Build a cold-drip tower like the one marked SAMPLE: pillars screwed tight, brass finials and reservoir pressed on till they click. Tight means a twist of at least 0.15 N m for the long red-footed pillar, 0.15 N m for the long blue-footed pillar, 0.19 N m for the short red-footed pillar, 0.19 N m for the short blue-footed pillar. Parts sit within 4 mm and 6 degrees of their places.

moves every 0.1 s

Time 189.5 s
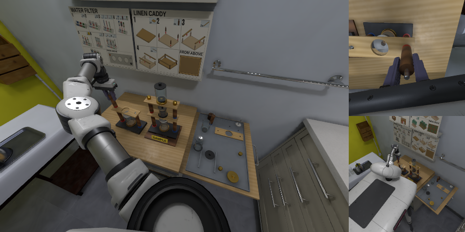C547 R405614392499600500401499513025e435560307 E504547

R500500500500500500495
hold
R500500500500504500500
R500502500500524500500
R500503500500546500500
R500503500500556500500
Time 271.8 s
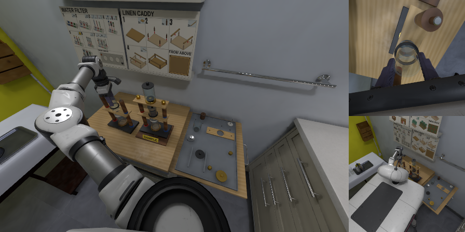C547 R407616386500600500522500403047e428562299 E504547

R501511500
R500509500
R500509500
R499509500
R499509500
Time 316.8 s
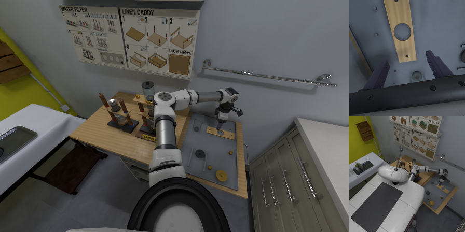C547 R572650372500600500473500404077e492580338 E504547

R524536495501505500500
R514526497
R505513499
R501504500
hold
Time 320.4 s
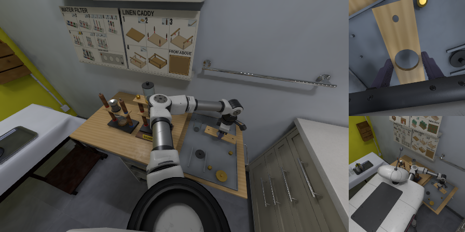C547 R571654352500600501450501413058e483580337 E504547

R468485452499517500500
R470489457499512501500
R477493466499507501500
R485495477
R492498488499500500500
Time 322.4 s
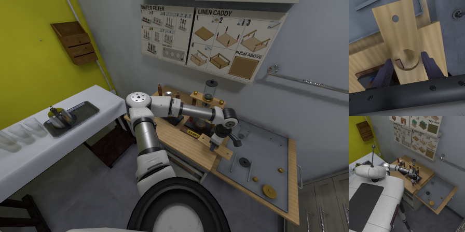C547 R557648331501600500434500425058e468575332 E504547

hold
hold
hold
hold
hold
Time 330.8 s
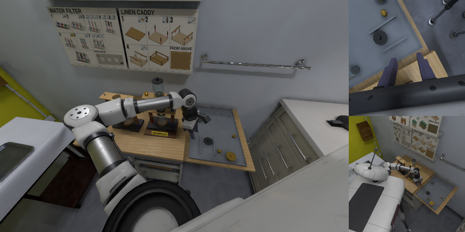C547 R531634338526596486455500411040e432573313 E479547

R560531494498503495500
R559534495498503496500
R557536495499503497500
R552536496499502497500
R545535497
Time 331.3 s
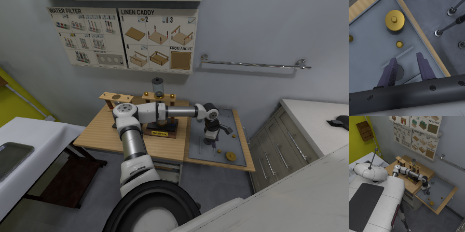C547 R562652335531593481449499414040e456586329 E479547

R531530498500501498500
R518523499
R508513501
hold
hold
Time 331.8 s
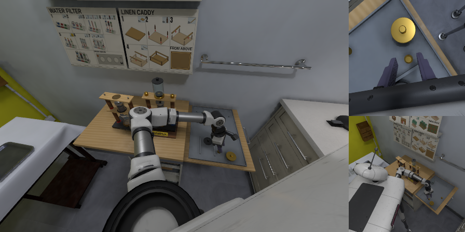C547 R572662334532593480449500414040e465592332 E479547

hold
hold
R499511500
R499522500
R500525500
R500521500
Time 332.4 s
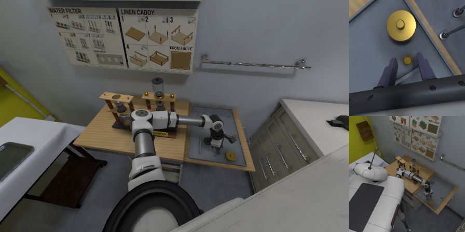C547 R572670334533592480449500414040e466596331 E479547

R500512500
R500504500501500500460
hold
hold
hold
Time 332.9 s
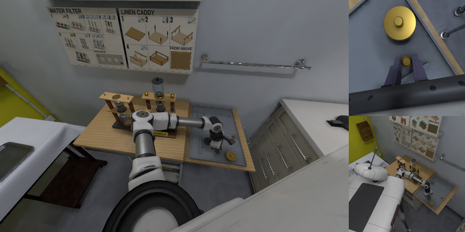C547 R572672334532593481449501414021e466597331 E479547

hold
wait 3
R500489500
R499479500
R491476501
R481476502499499501500e482490495
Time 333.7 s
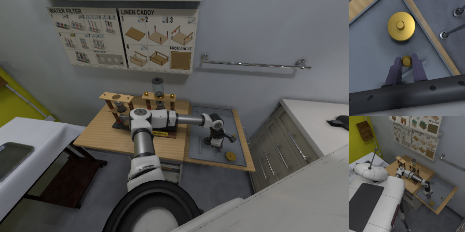C547 R570665335532593481449501414021e464593331 E479547

R468470505499496500500
R456465507500493500500
R449463509500490500500
R446464509499487500500
R444465510499485500500
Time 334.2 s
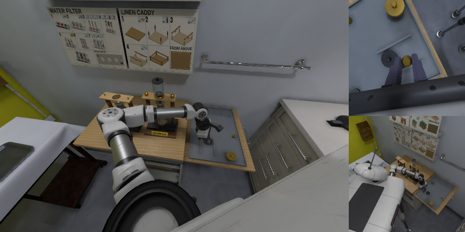C547 R547647339535593486463501407021e440583320 E479547

R443466511500484501500
R442468512500483501500
R441470512499482500500
R440472513499481500500
R440473514500480500500
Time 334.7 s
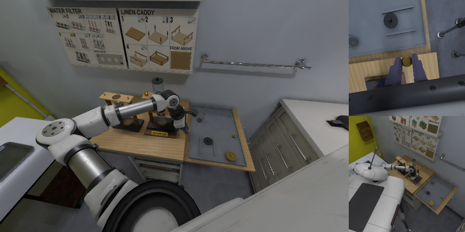C547 R515630345538593498495500400021e418573296 E479547

R440472516500480500500
R441471517500479500500
R442470518500479500500
R442469519500479501500
R442470521500479501500
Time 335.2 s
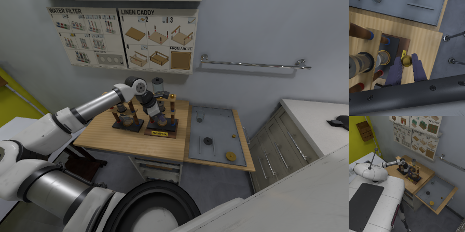C547 R485615353536592512530500405021e408565274 E479547

R441473521500479500500
R440476522500479500500
R439479522500479500500
R437482522500480501500
R436484522500481501500
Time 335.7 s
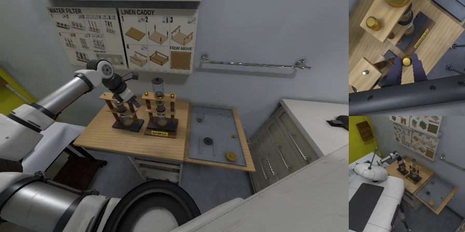C547 R449601366528593525567500426021e407559266 E479547

R435487521500482500500
R435489521500484500500
R435490522500485501500
R436492521500487501500
R440495520501489501500
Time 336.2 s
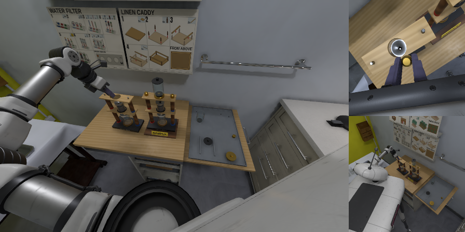C547 R414594377520593532586499449021e409557270 E479547

R447498518501492501500
R461501514500496501500
R475505509
R488505504
hold
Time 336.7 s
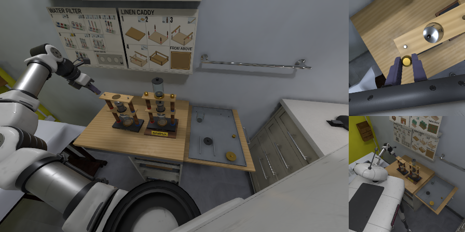C547 R395595383517593533590499456021e411559279 E479547

R500500500
hold
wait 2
R500500501
R501500501
R501500501
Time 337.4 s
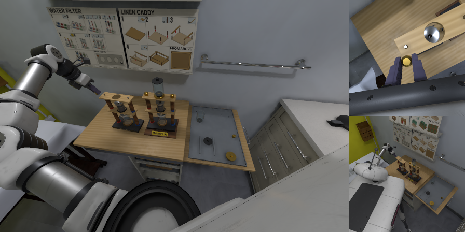C547 R395595384517593533590500455021e412559280 E479547

hold
hold
R504502508
R509505516
R509510517500500501500
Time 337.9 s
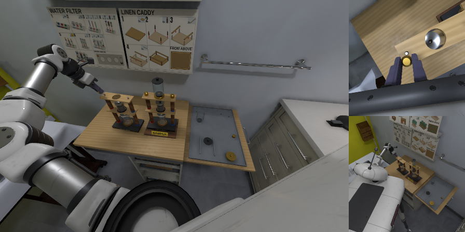C547 R398596388517593533590500455021e413559283 E479547

R506513512
R503513505
R501513501
R500512500
R500511500
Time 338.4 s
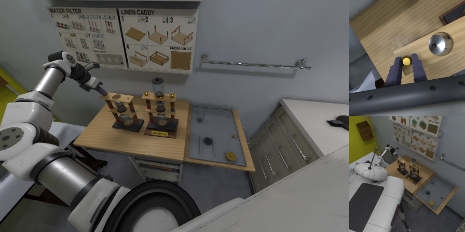C547 R399602390516593534590501456021e413562285 E479547

R500508500500500500500
hold
hold
R501503500
R501499500
R501498500
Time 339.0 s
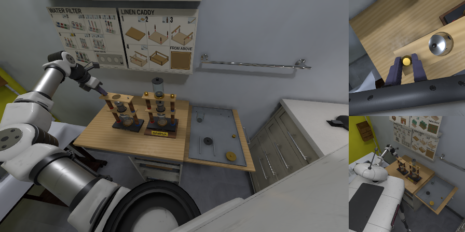C547 R399602390516593534590501456021e413562284 E479547

hold
hold
R501499500
R500500500500500500515
hold
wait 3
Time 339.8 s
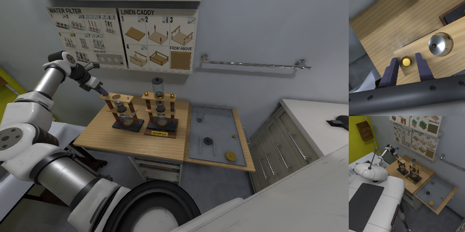C547 R399602390516593534590501456036e413562284 E479547

hold
R500498500
R500490500
R502482499
R510481496
R521486493499501499500
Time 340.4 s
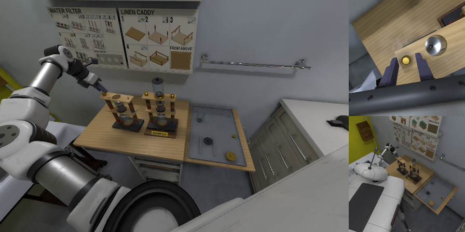C547 R401596390516593534590501456036e413559284 E479547

R536489488499503500500
R551491483499505500503
R559494478498508501500
R563497477497510501504
R564500476497511501500
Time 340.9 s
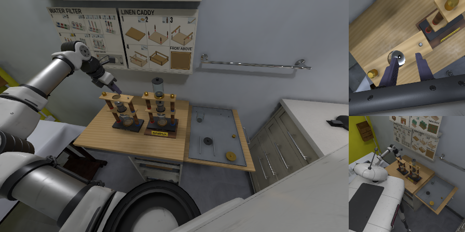C547 R427592380518594529584501446036e411554274 E479547

R565504476497512501500
R564509475497513501500
R563512475497514501500
R562517475497514502500
R562521476497515502500
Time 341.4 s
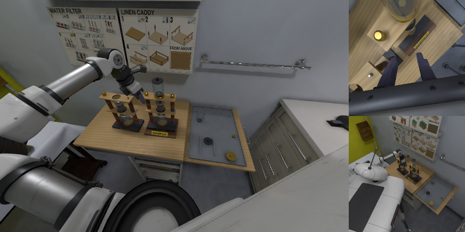C547 R462597367520596520569501428040e411552273 E479547

R561524478497516502500
R560526480497516503500
R559528482497516503500
R559528485498517503500
R561527489498517503500
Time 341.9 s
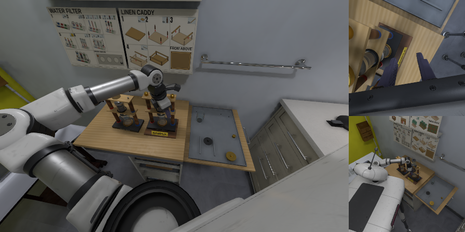C547 R494612356519598510544500410040e417553288 E479547

R561527493498517504500
R561526496499517504500
R562524499499517504500
R562523501499516504500
R562523503500516504500
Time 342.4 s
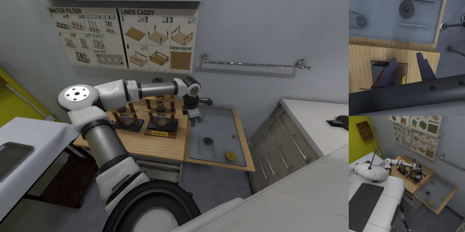C547 R528626354512599501514500401040e439556316 E479547

R562523505500516503500
R562523506500515503500
R562523507501514503500
R562523508501514503500
R561524509501513503500
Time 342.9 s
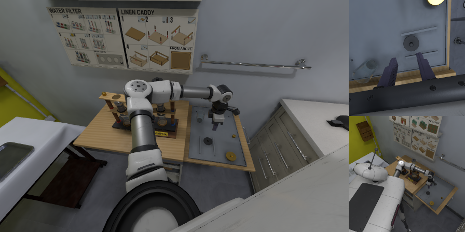C547 R562638357505600499485500401040e473564334 E479547

R560525509501512503500
R560527510501511502500
R559529510502510502500
R554530509502508501500
R547530508501506501500
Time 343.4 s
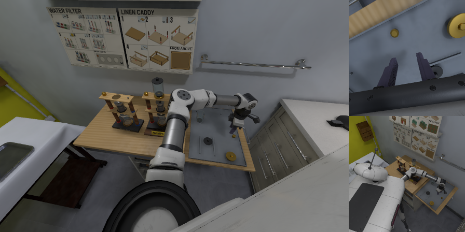C547 R591652361500600499467499406040e510576336 E479547

R532527506501503500500
R518522504
R507512503
R502504502
hold
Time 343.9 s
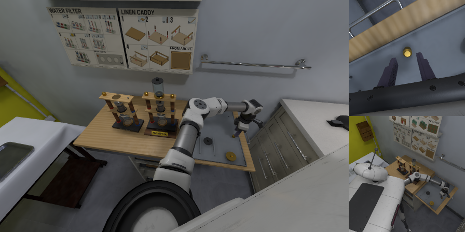C547 R604663363500600500463500407040e522583333 E479547

hold
R500511499
R500521499
R500524499
R500520500
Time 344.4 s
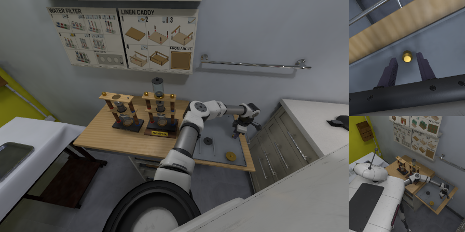C547 R604670363500600500463500407040e523587332 E479547

R500512500
R500504500500500500460
hold
hold
hold
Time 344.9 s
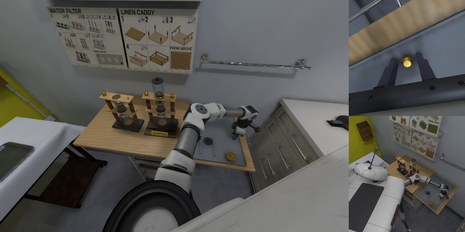C547 R604673362500600500463500407036e523588332 E479547

hold
hold
hold
hold
R500490500
R499480500
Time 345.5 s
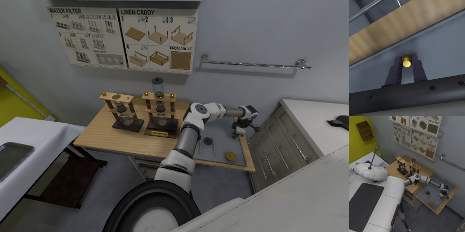C547 R604672362500600500463500407021e523588332 E479547

R491475499
R481476497
R467472496500498500500
R455468495500495500500
R447465494499493500500
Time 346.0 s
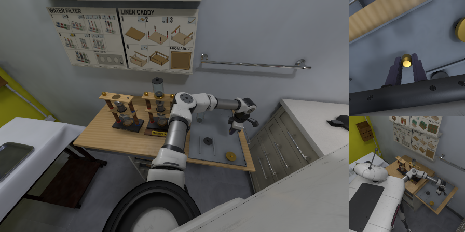C547 R591657361500600501466501406021e506577336 E479547

R444465493499492500500
R442466493499491501500
R441467492499490501500
R441468493499489501500
R441469493499488500500
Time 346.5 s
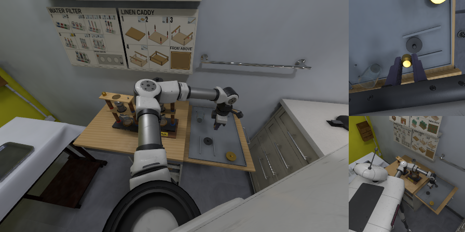C547 R559638357500600501483501401021e474562334 E479547

R441469493499487500500
R440469493499487501500
R440469494499487501500
R441469494499487500500
R441468495499486500500e452493463
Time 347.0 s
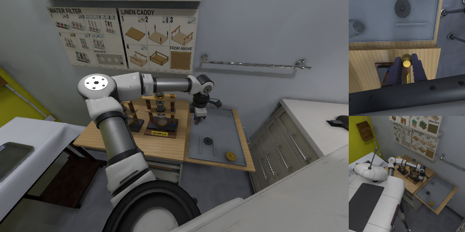C547 R527622354500600500507500400021e445550318 E479547

R441467496500486500500e456500463
R441466498500486500500e462495461
R442465500499487500500
R442466504499487500500
R441468507500487501500
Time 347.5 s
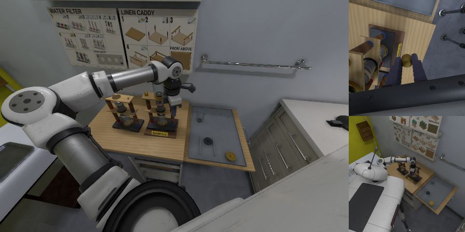C547 R499605353501600500530500404021e425547296 E479547

R440472512500487501500
R440477516500488500500
R439483522500489500500
R439488526500490501500
R440495529500491501500
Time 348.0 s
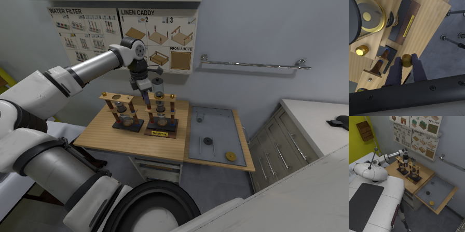C547 R463592363501600500552500415021e418545285 E479547

R441500531500492501500
R445504532500493501500
R451508530501495501500
R464511522
R478511514
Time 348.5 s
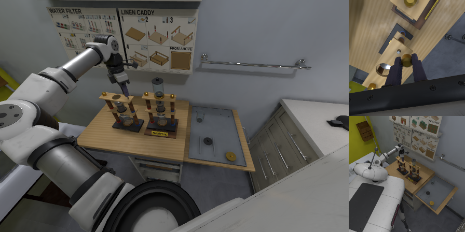C547 R435594378500600500561500421021e419550290 E479547

R490508508
R498503503500499500500
hold
R500500500500500500500
hold
R501500501
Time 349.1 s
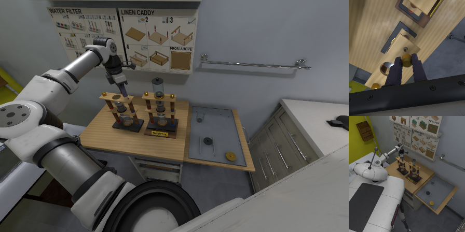C547 R433596380500600500561500421021e420551291 E479547

R504502503
R507505506
R506508505500500501500
R503510503
R501511501
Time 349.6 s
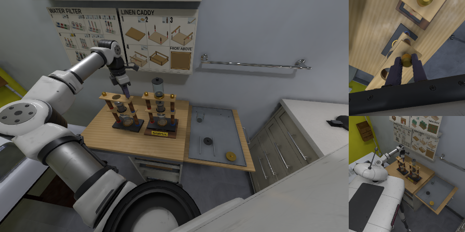C547 R435600382499600500561501421021e420552293 E479547

R500512500
R500512500
R500511500
R500508500
hold
